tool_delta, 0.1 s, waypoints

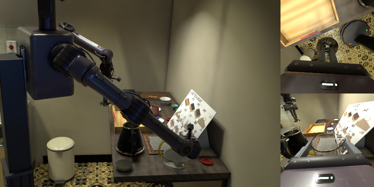R 229 629 1261, -17 17 97, 98 1 18, 110. L -190 588 1651, 0 100 0, -34 0 -94, 13. Base. Camera 1640, 2 31 95, 100 -6 0

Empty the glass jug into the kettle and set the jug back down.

R500500498500499499460 L500500500501501500487 B500500500
